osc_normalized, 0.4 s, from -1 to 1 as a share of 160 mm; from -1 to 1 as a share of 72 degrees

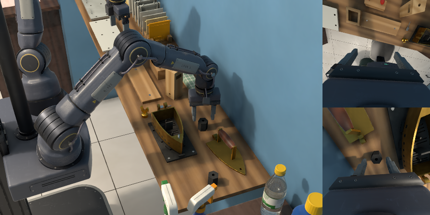R 596 -160 881, 1 -3 -100, -95 31 -2, 58. L 400 200 1103, 0 0 -100, 11 -99 0, 110. Base. Camera -12 -1250 2018, 28 70 -66, 93 -38 -1

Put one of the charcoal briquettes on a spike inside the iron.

[-0.001, 0.006, 0.007, 0.016, 0.006, -0.015, -0.05, 0.000, 0.000, 0.000, 0.000, 0.000, 0.000, -1.00, 0.000, 0.000, 0.000]
